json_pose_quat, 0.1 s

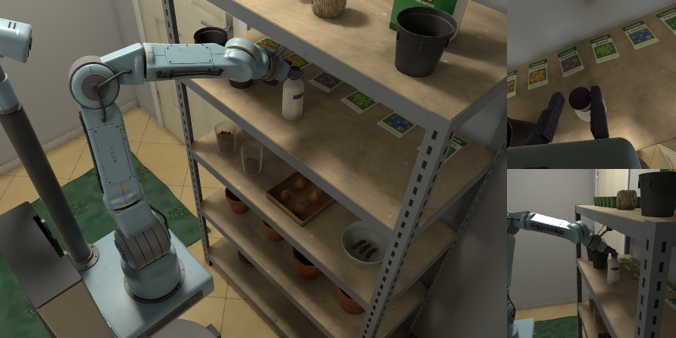R 579 1 155, 85 -15 -50, -18 -98 0, 39. Base. Camera -172 -716 901, 44 52 -73, 76 -65 -2
{"arm": {"position": [0.579, 0.001, 0.155], "rotation": [0.044, 0.862, -0.078, 0.498], "gripper": 0.039}, "base": [0.000, 0.000, 0.000]}

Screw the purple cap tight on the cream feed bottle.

{"arm": {"position": [0.579, 0.000, 0.155], "rotation": [0.038, 0.863, -0.066, 0.499]}}
